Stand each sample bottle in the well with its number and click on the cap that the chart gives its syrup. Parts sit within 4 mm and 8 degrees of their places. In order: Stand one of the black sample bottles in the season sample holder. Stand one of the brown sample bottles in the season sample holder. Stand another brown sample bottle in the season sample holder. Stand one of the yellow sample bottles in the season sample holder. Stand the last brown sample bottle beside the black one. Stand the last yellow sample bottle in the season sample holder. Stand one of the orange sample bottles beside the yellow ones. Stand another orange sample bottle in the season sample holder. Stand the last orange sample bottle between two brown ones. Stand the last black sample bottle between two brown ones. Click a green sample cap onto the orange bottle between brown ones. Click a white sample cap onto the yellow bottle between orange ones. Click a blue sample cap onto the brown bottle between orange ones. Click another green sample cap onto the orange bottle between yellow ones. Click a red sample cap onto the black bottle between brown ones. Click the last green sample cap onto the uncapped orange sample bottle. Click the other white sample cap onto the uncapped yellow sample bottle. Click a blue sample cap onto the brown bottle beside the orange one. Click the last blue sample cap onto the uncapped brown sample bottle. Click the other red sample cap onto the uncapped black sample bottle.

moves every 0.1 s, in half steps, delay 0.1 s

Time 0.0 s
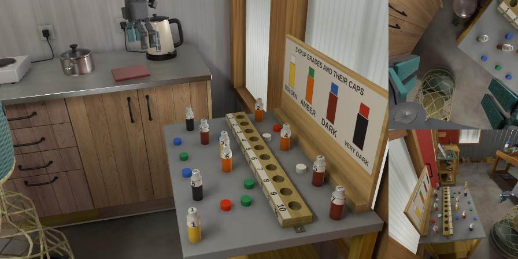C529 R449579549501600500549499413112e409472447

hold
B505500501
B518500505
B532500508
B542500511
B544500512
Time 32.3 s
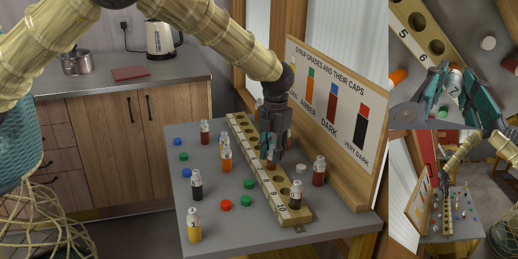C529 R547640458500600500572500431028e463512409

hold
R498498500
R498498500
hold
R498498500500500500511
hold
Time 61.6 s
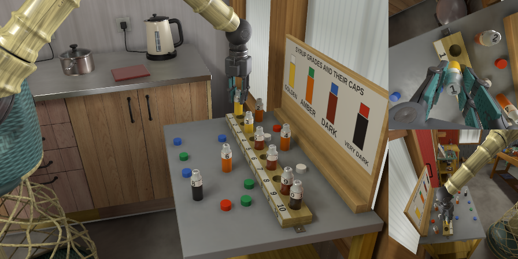C529 R532629536499600499588500452029e446498498

R508514522
R502506508
hold
hold
hold
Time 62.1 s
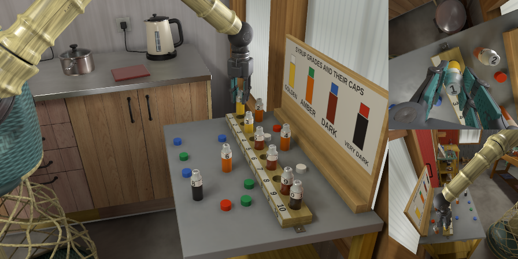C529 R534632543500600500588500452029e448502502

R500510498
R498520496
R498526496
R498524498
R500524500
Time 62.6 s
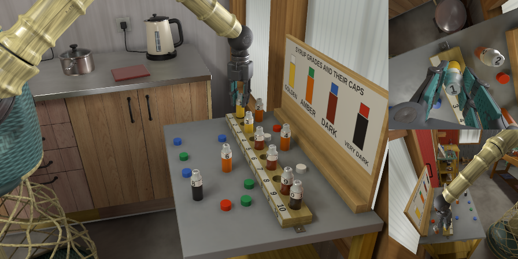C529 R534636542500600500588500452029e449504502

R500520502
R500512502
R498502500
hold
hold
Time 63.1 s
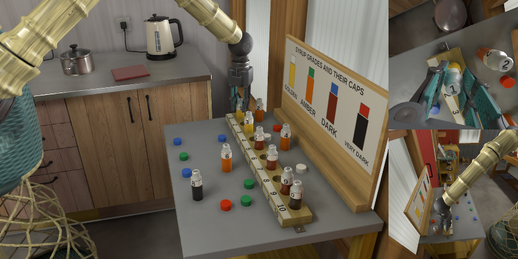C529 R534640542500600500588500452029e451506503

R500500500500500500510
hold
hold
hold
R500496500
R500480500
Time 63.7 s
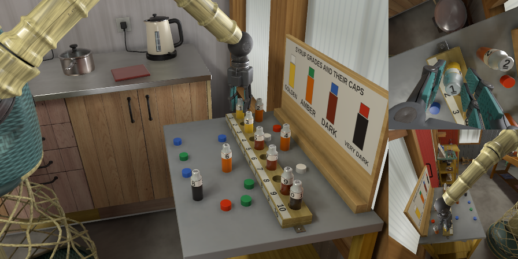C529 R534640542500600500588500452039e451506503

R500462502
R502446502
R506438502500500500511
R516450504
R528472506
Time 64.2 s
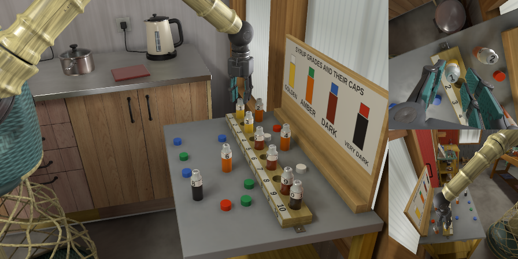C529 R535629543500600500588500452039e447501501

R550490511e522530508
R568498515e534548511
R568500517
R556502513
R532510507
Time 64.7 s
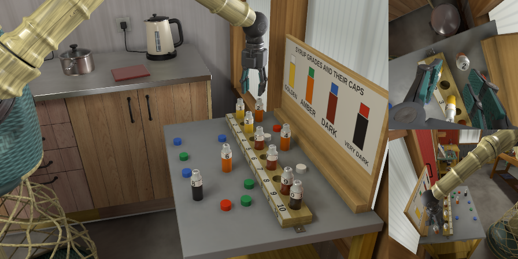C529 R548625546499600499588500452050e454510502

R514516502
R504512502
hold
R498500500
hold
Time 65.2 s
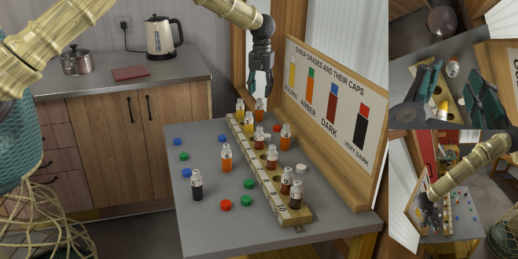C529 R553628547500600500588500452050e457515503

R498502500
R498518500
R496538500
R496552500
R498556500
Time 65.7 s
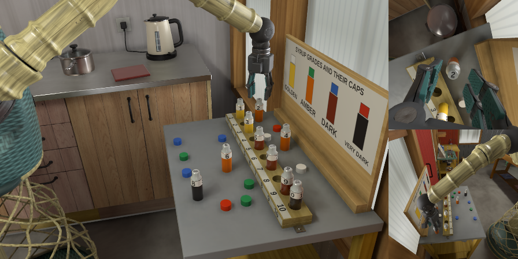C529 R553632547500600500588500452050e458516503

R500546500
R498532500
R500514500
R498504500
hold
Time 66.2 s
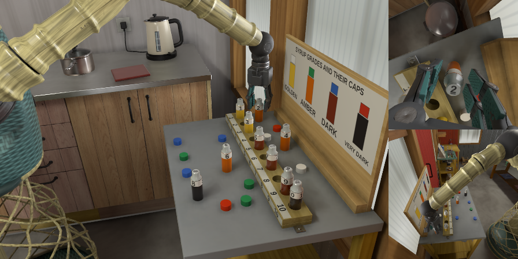C529 R553643547500600500588500452050e461522504

R498500500500500500472
R500500500
hold
hold
R500496500
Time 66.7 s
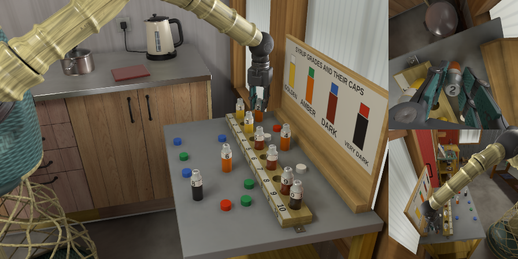C529 R553643547500600500588500452029e461522504

R498478500
R498454498500500500490
R492426492
R484414484500498500500
R474426474500494500500
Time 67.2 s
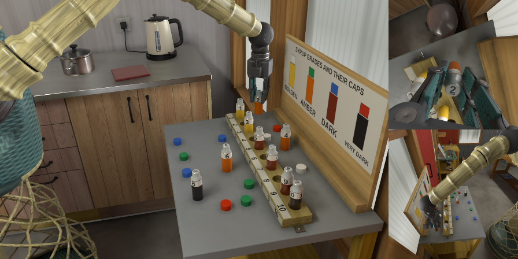C529 R552632545500600500588500452028e458516503

R465452465500492500500
R455486451500490502500e474448472
R445510441500488502500e477454468
R449522445500488500500
R459526457498490500500
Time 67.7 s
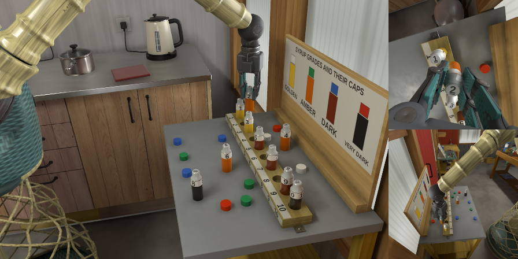C529 R540626533500600500592500460028e451501495

R478530476
R492530492
R500518500
hold
hold
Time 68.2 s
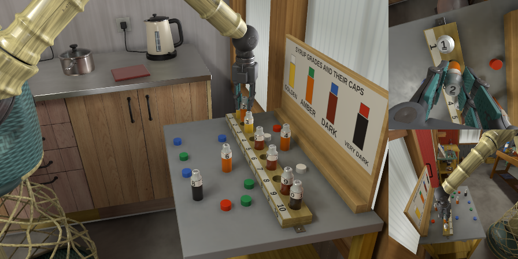C529 R536632529500600499593500463028e451499492

hold
R498510500
R498520500
R498526500
R498524500
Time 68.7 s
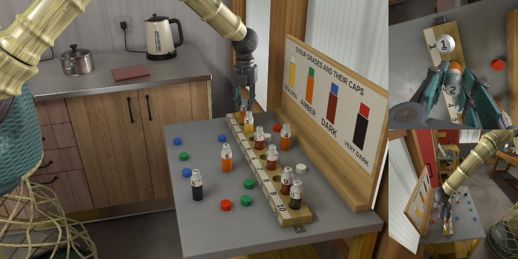C529 R536635529500600500593500463028e451500492

R498524500
R500520500
R500512500
hold
hold
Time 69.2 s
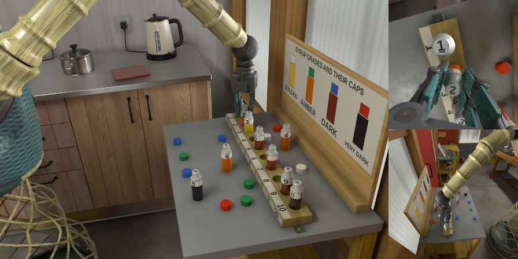C529 R536640529500600500593500463028e454503493

R498500500500500500511
hold
hold
hold
R500488500
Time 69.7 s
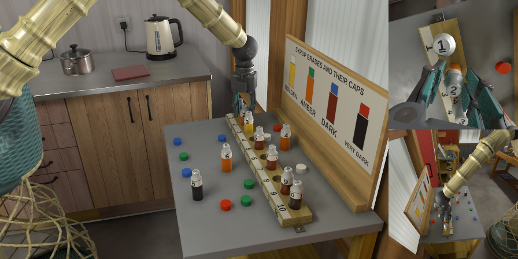C529 R536640529500600500593500463040e454503493

R500470500
R500452500
R500440500
R508444492500500500511
R520458478
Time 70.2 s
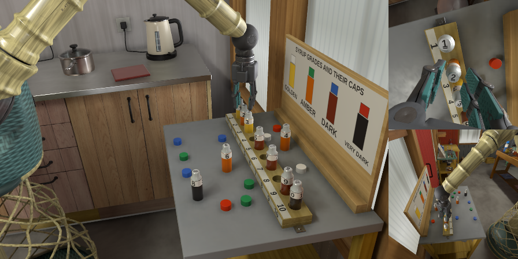C529 R536629528500600500593500463040e450499491

R535476457
R553486439
R561492427e531516457
R563498423e533520457
R563502423e535524455
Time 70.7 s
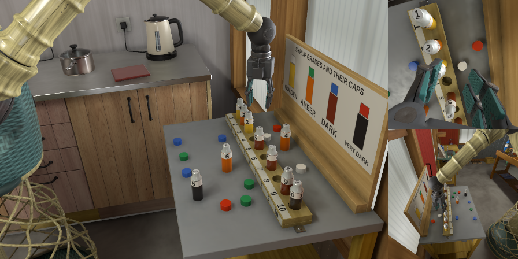C529 R550624511500600500593500463051e456500480

R563504425e535528455
R557504429e531528459
R547506439e527526466
R533510459e522522478
R518514480e514516492
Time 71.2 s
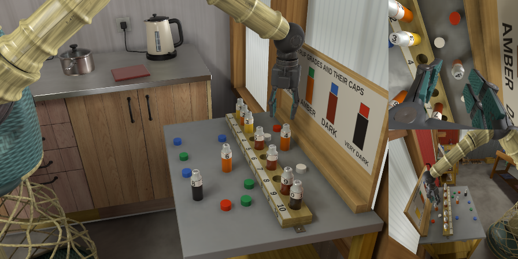C529 R564626494499600500593501463051e465507470

R506514494
hold
R498500500
hold
hold
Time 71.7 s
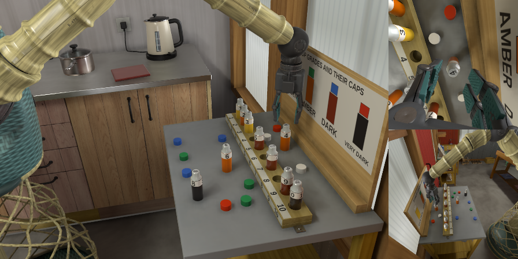C529 R565628493500600500593500463051e465508469

R498518500
R498540500
R498554500
R500556500
R498546500
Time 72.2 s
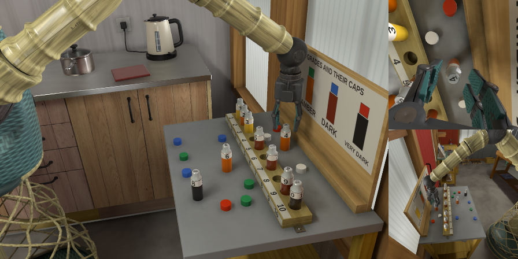C529 R565638493499600500593500463051e469514470

R498532502
R498516502
hold
hold
R498498500500500500471
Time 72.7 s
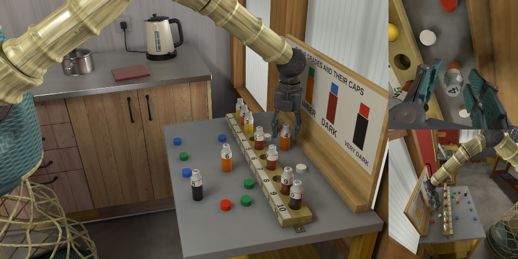C529 R565643493500600500593500463051e470516471

hold
hold
hold
R498496500
R496478502
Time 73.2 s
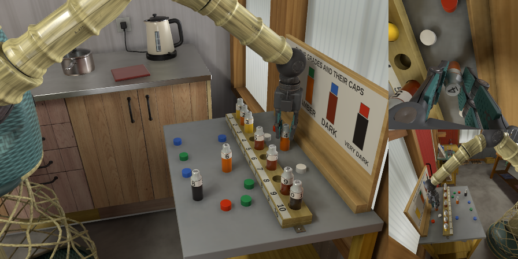C529 R565643493499600500593500463029e470516471

R492460504
R476446508500500500490
R454446515
R432456521
R414472525
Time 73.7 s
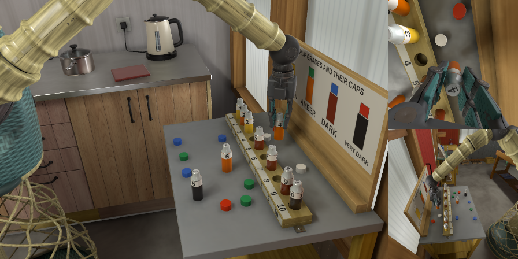C529 R558632495500600500593500463028e465507470

R414484525
R428494521
R456508515e480482514
R480516506e496498512
R494512502
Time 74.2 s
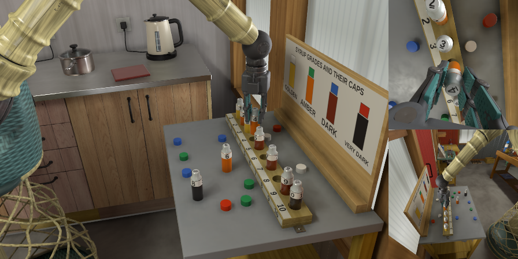C529 R540631500500600500593500463028e454495474

hold
R498498500
hold
R500500502
R500510500
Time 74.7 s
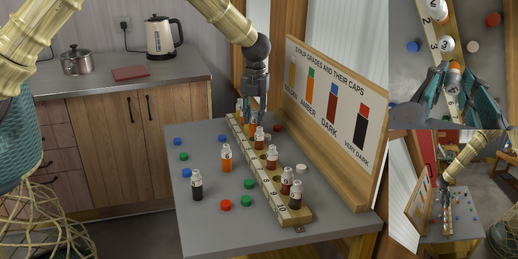C529 R540632500499600500593500463028e454496474

R498520498
R498526498
R500526500
R500524500
R500520500
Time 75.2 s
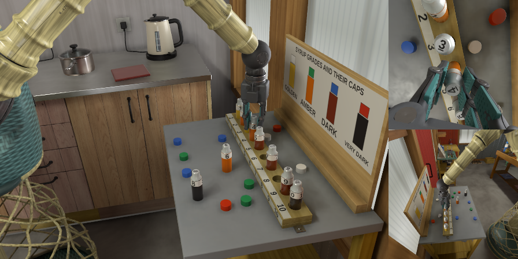C529 R540638500499600500593501463028e457498475

R498510500
hold
hold
hold
R500500502500500500511
hold
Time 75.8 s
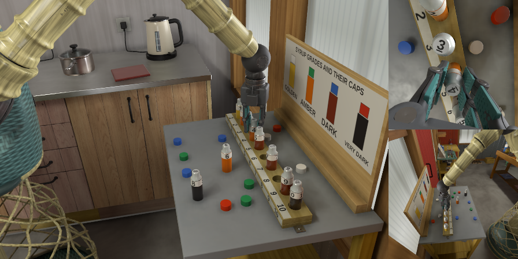C529 R540640500499600500593501463028e458500475

hold
hold
R498496500
R500478500
R500456500
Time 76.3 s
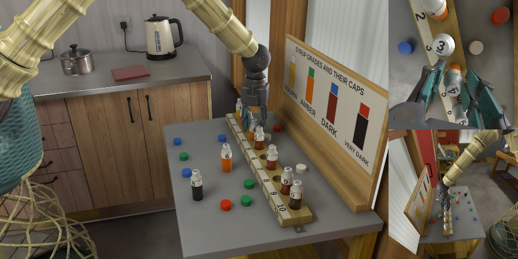C529 R540640500499600500593501463040e458500475

R498440498
R492436494500500498511
R478450476
R463468457
R449484435
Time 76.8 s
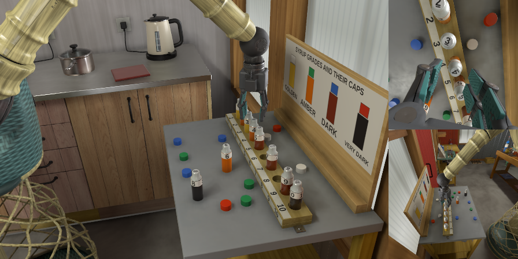C529 R538626498500600500593500463051e451491472

R437492421
R431498415e463462451
R433500417e465466453
R439504427e471472456
R449508439e479480464
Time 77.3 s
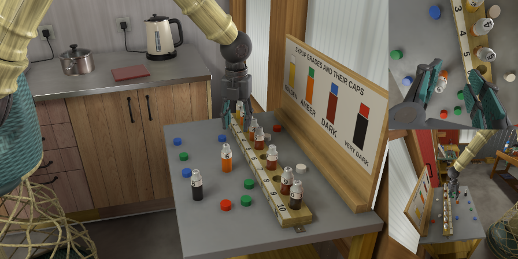C529 R520625476501600500593500463051e440479456

R467514461e494494480
R486516482e504502494
R496512496e508506502
Re504504504
R500500500
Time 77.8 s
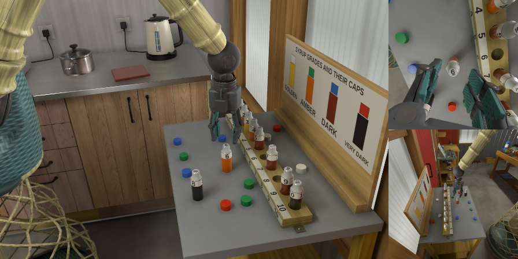C529 R514628468500600500593500463051e439478453

hold
R500502500
R498520500
R498538500
R500552500
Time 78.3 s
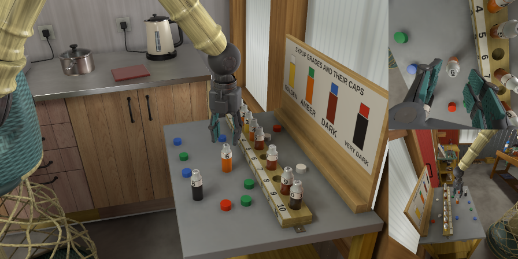C529 R514631468500600500593500463051e442480454

R500556500
R498546500
R498532502
R498516502
hold
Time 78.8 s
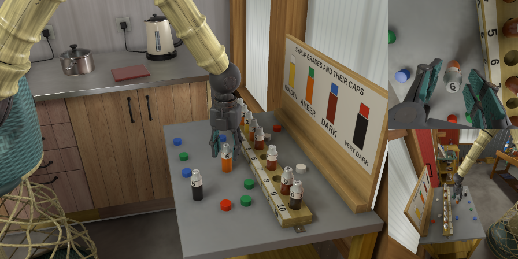C529 R514642468500600500593500463051e448486455

hold
R500498500500500500471
hold
hold
hold
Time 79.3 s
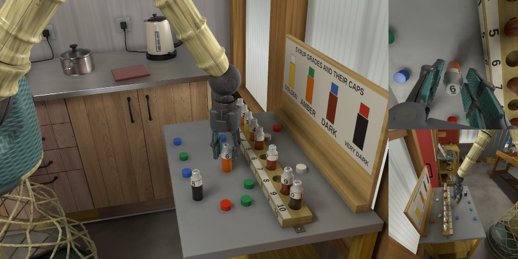C529 R514643468500600500593500463032e449486455

R498496500
R498480500
R502462502
R518454504500500500490
R540454507
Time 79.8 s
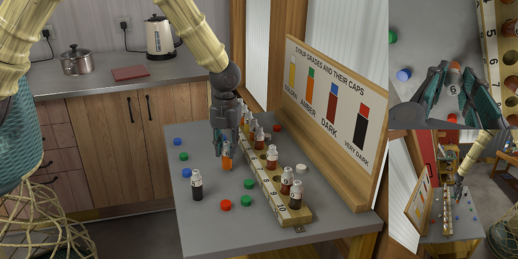C529 R515638468500600500593500463029e445483454

R568456511
R586456513e518516506
R592462514e526524510
R588474514e532532507
R568498509e534536505
